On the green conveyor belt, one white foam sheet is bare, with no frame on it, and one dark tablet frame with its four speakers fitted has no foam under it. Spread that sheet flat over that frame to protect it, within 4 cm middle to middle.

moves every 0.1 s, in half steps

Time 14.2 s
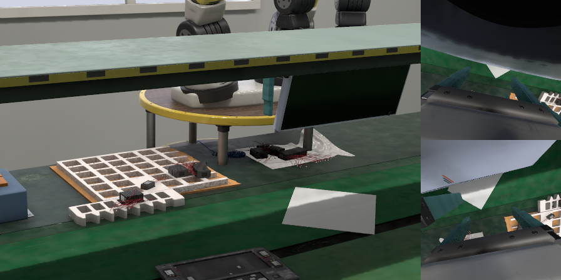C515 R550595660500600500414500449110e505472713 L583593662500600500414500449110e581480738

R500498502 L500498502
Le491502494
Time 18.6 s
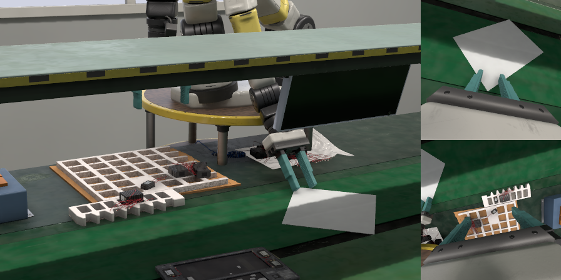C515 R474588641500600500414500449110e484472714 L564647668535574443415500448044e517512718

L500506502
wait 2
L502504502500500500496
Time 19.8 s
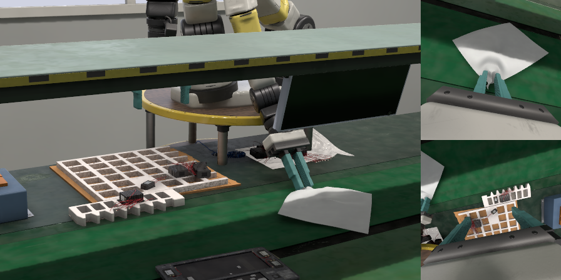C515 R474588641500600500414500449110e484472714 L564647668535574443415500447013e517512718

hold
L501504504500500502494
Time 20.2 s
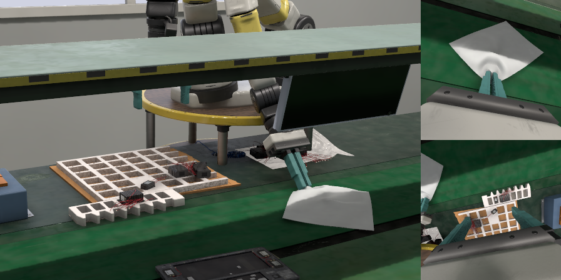C515 R474588641500600500414500449110e484472714 L564647668535574442415500448006e517513718

R500498502 L500504502
L498500502
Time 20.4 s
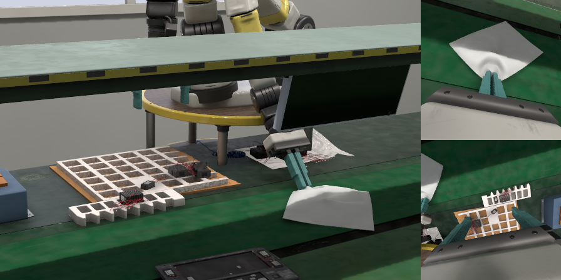C515 R474588641500600500414500449110e484472714 L564647668535574442415500448006e517513718

L498498500
L500492502
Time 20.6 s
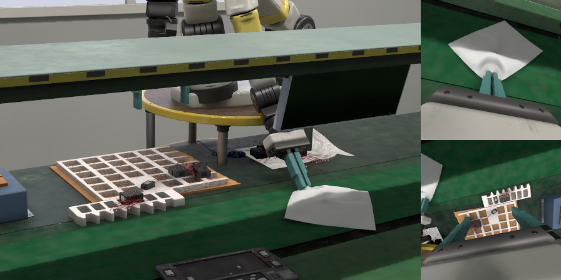C515 R474588641500600500414500449110e484472714 L564647668535574442415500448005e517512718

L500476502
L499462504
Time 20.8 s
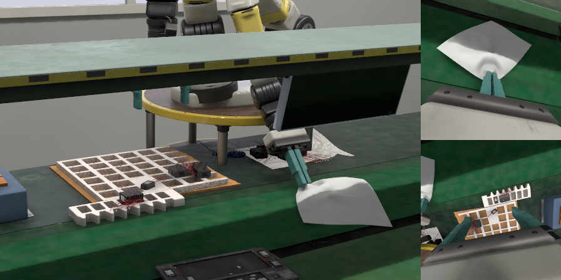C515 R474588641500600500414500449110e484472714 L564644668535574442414500448003e518510719

L497446507500498500495
L498436509
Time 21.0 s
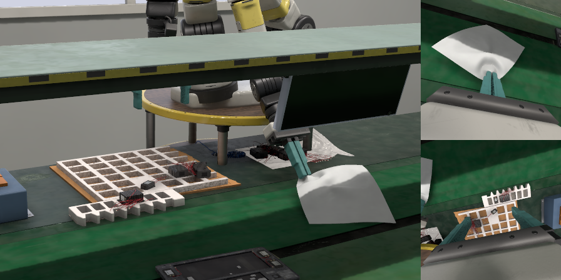C515 R474588641500600500414500449110e484472714 L564637669535574443415500448003e518505723

L496442509500500500500
L496456509
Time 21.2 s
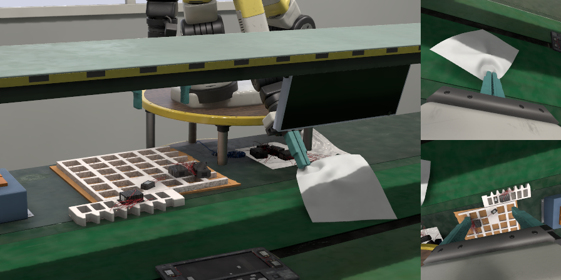C515 R474588641500600500414500449110e484472714 L563632670535574443415500448002e519499728

L499476506
hold
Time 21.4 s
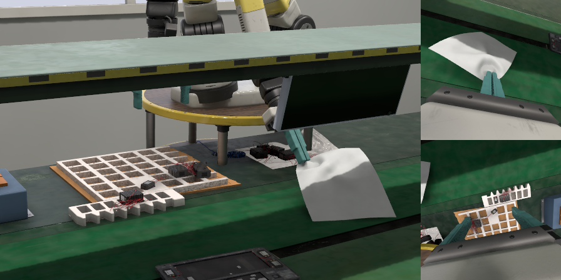C515 R474588641500600500414500449110e484472714 L563630670535574443415500448002e519497731

hold
hold
L500498502
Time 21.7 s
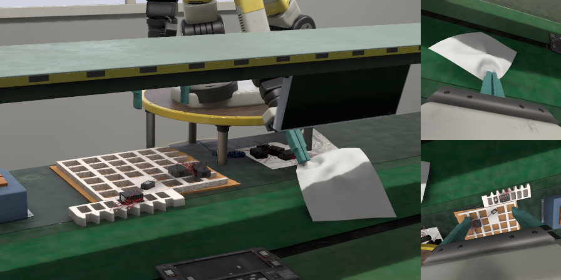C515 R474588641500600500414500449110e484472714 L563630670535574443415500448002e519497731

hold
hold
L481480488498504500500
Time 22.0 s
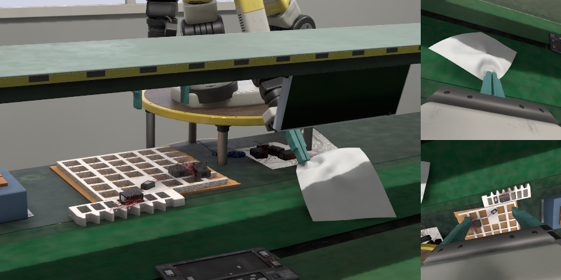C515 R474588641500600500414500449110e484472714 L563630670535574443415500448002e518497731

L458460474498508502500
L436452460497510503500
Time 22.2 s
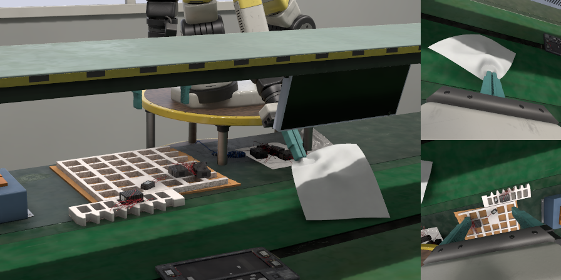C515 R474588641500600500414500449110e484472714 L558626667533574441413499450002e517494735

L426452448495512503500
L420452439495516503500
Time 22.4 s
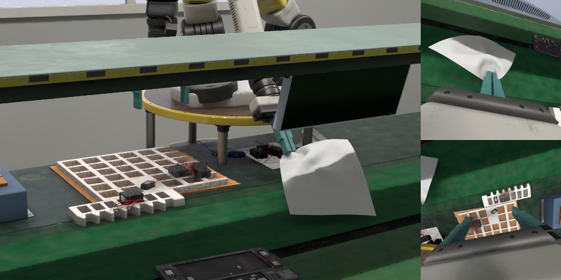C515 R474588641500600500414500449110e484472714 L550621661529573439411497454002e514492740

L421454437495516503500e490492521
L425472436495516503500e507500494
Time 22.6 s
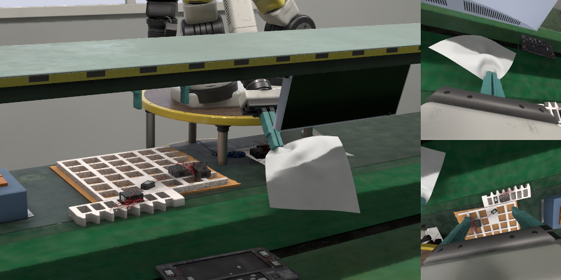C515 R474588641500600500414500449110e484472714 L542616654525573436409496460002e513492743

L427490434495516505500e518508470
L432500429495516505500e529512455
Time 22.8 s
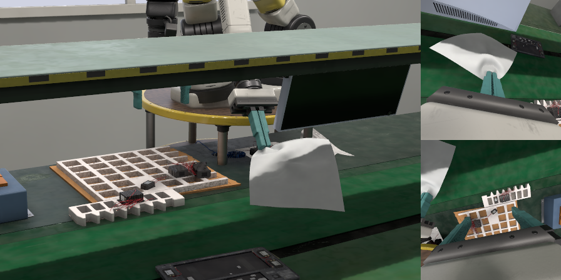C515 R474588641500600500414500449110e484472714 L533615647520572434407494465002e514492741

L435502426495516505500e530518449
L441502423495516503500e524524450
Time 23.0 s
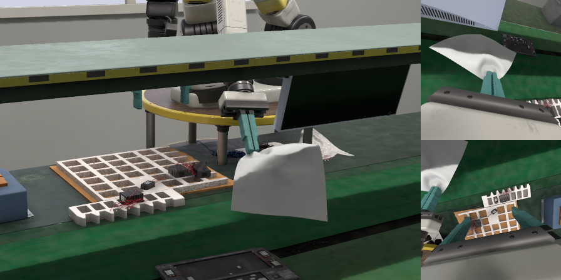C515 R474588641500600500414500449110e484472714 L526615639515571431405492471002e516494736

L444502420495516503500e516530452
L449502417495516505500
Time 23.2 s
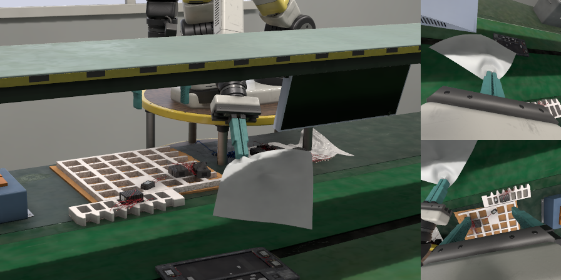C515 R474588641500600500414500449110e484472714 L520616630511570430403491476002e517498731

L455502414495516505500
L462502410495516505500
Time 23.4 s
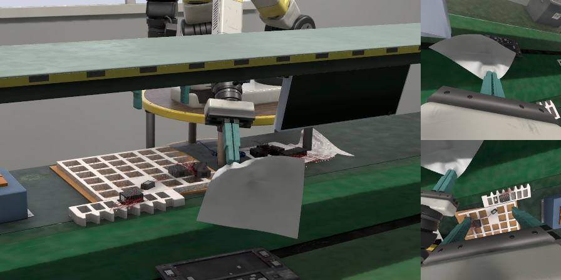C515 R474588641500600500414500449110e484472714 L514616620505569428402489482002e518502726

L466504409495516505500
L476504407493516506500
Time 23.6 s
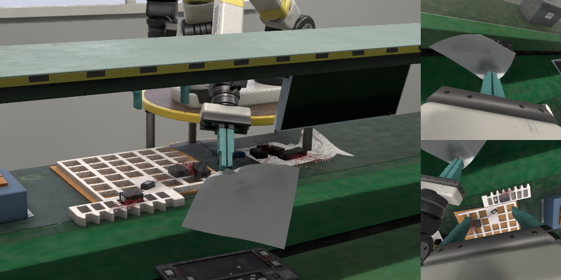C515 R474588641500600500414500449110e484472714 L510617610500568427402487487002e520507721

L482506406493516504500
L490506404495516503500
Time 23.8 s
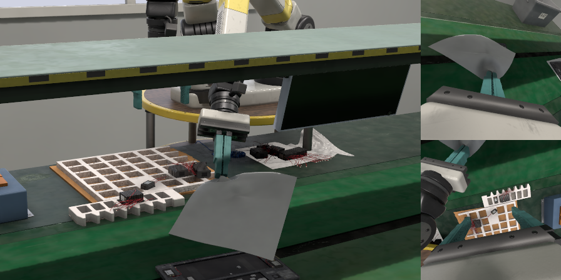C515 R474588641500600500414500449110e484472714 L508618599495567426401485493002e523512714

L494506407495516505500
L502514424495514505500
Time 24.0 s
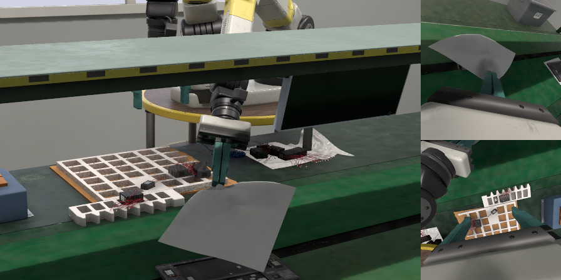C515 R474588641500600500414500449110e484472715 L507618589490566425401484499002e528519708

L504524444495510503500
L504536471
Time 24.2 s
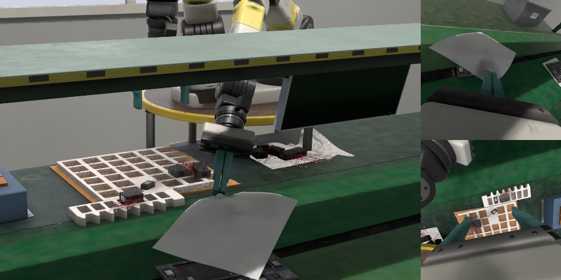C515 R474588641500600500414500449110e484472715 L507621582486564425402483503002e532525703

L502546491
L500550502
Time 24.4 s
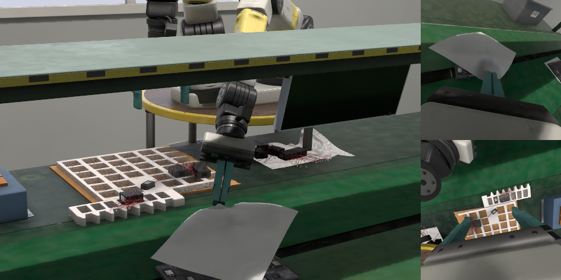C515 R474588641500600500414500449110e484472715 L507626581486564424402483504002e534529701

L503552503
L501552504
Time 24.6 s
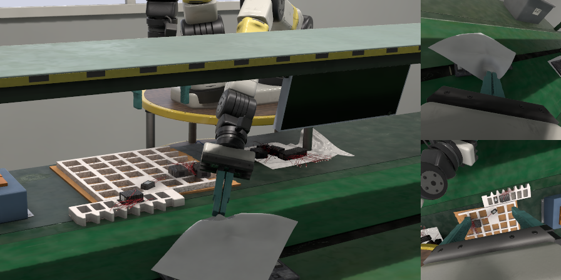C515 R474588641500600500414500449110e484472715 L507632581486564424402483504002e534533699

L501550504
L501538504
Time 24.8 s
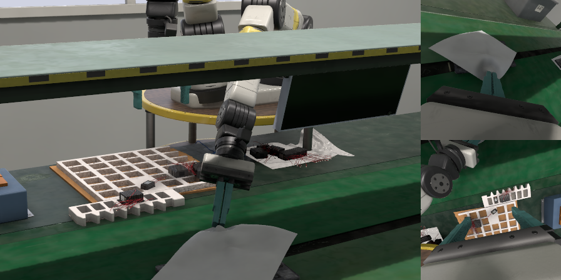C515 R474588641500600500414500449110e484472715 L507638581486564424402483504002e535538698

L500524502
L500514502
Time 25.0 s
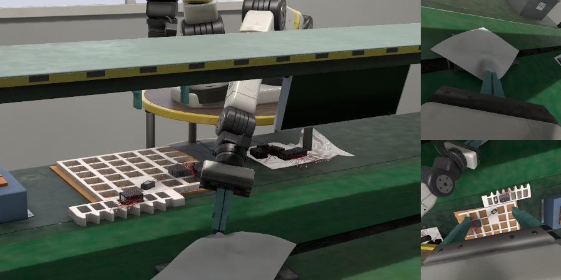C515 R474588641500600500414500449110e484472715 L507641581486564424402483504002e535540697

L500508502
L501504504
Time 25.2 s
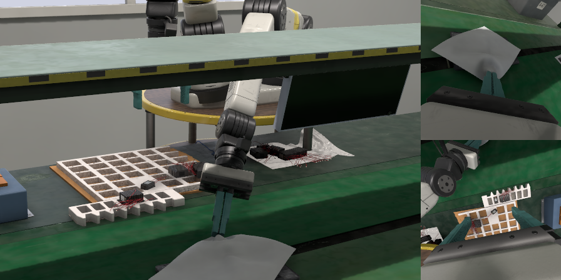C515 R474588641500600500414500449110e484472715 L507642581486564424402483504002e536541697

hold
hold
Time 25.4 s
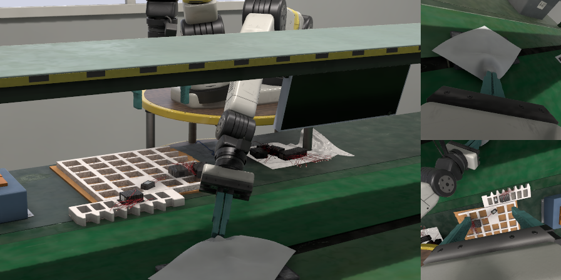C515 R474588641500600500414500449110e484472715 L507643581486564424402483504002e536541697

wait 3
L501496504
hold
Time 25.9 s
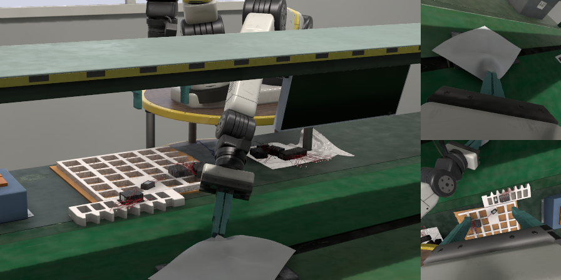C515 R474588641500600500414500449110e484472715 L507642581486564424402483504002e536541697

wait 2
L500498502500500500510
L500500502500500500507
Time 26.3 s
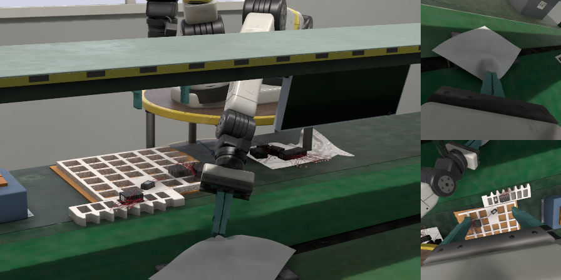C515 R474588641500600500414500449110e484472715 L507642581486564424402483504002e536541697

hold
L501500504500500500511
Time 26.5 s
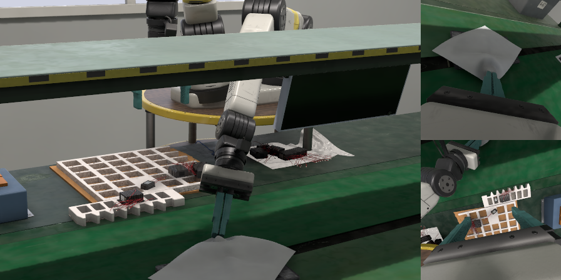C515 R474588641500600500414500449110e484472715 L507643581486564424402483504004e535541697

L501502504
L500502502500502500509
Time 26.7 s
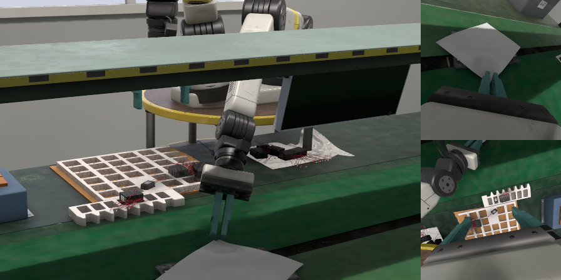C515 R474588641500600500414500449110e484472715 L507643581486564424402483504008e535542697

L500498502
L502494502500500500514
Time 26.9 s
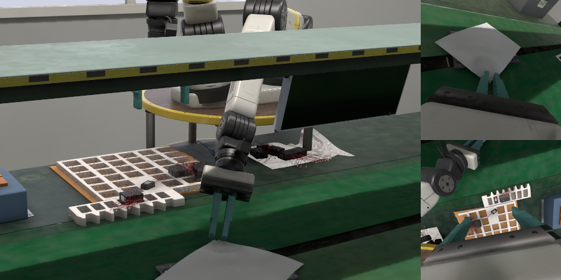C515 R474588641500600500414500449110e484472715 L507643581486564425402483504017e536542696

hold
L500494502500500500508
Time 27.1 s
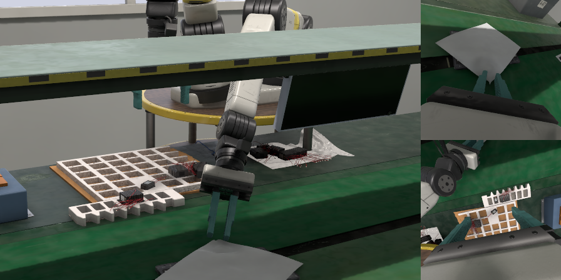C515 R474588641500600500414500449110e484472715 L507643581486564425402483504022e536542697

L501494504
L501492504498500500514
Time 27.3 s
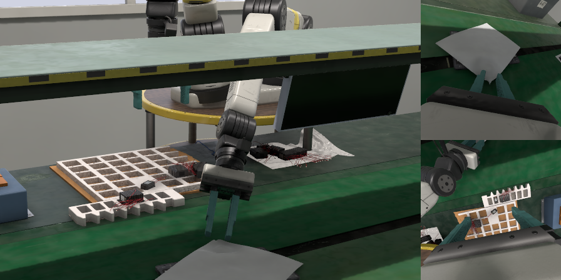C515 R474588641500600500414500449110e484472715 L507643581486564425402483504030e536541697

L500492502
L500490502500500500504
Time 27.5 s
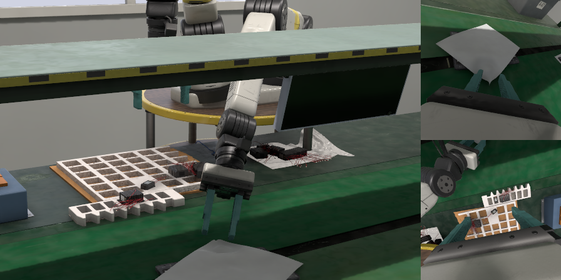C515 R474588641500600500414500449110e484472715 L507642581486564424402483504044e536541697

L501488504
L501484504
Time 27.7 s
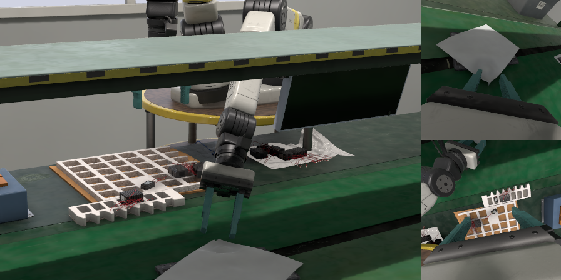C515 R474588641500600500414500449110e484472715 L507641581486564424402483504048e536540697

L502478508
L503470516500500500537
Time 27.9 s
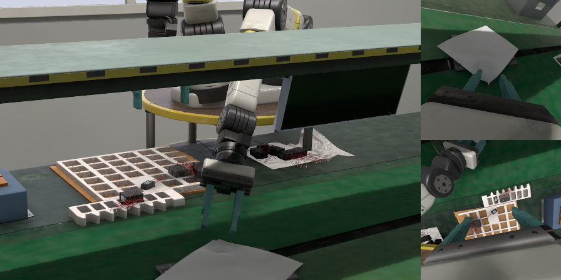C515 R474588641500600500414500449110e484472715 L507639581486564424402483504048e536538697

L506464527
L508460535500500500540
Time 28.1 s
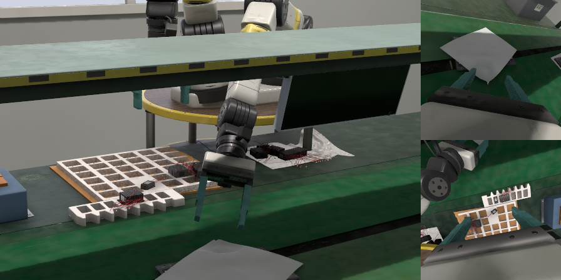C515 R474588641500600500414500449110e484472715 L508635584486564424402483504086e537533699

L508464537500500500524
L505472532
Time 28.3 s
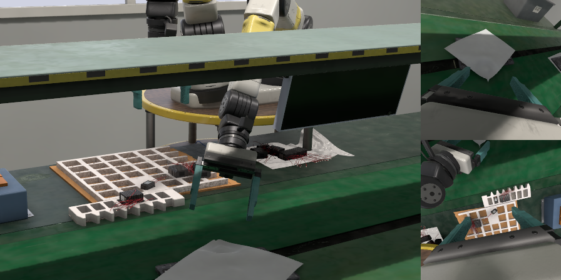C515 R474588641500600500414500449110e484472714 L509631588486564424402483504110e539527700

L504484520
L502494508
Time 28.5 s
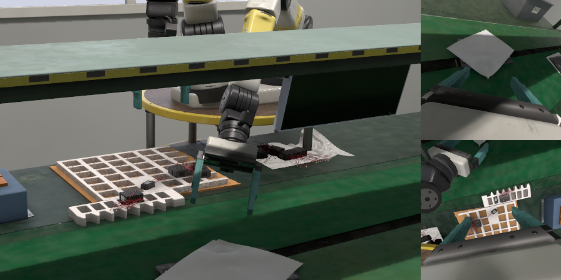C515 R474588641500600500414500449110e484472714 L509630590486564424402483504110e540524701

hold
hold
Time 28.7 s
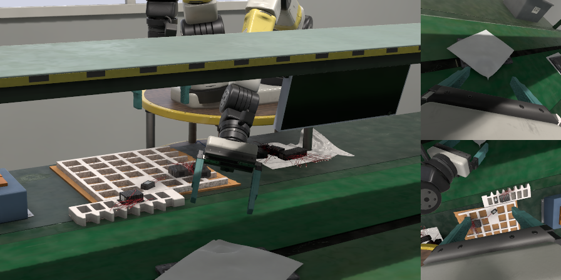C515 R474588641500600500414500449110e484472714 L509630590486564424402483504110e539524701

hold
hold
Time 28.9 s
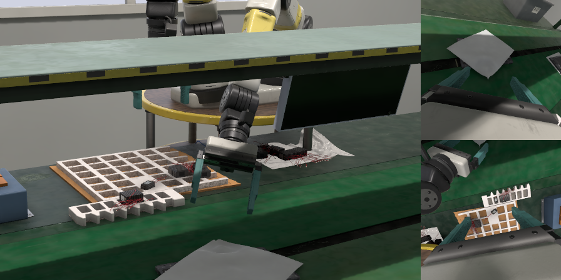C515 R474588641500600500414500449110e484472714 L509630590486564425402483504110e539524701

hold
hold
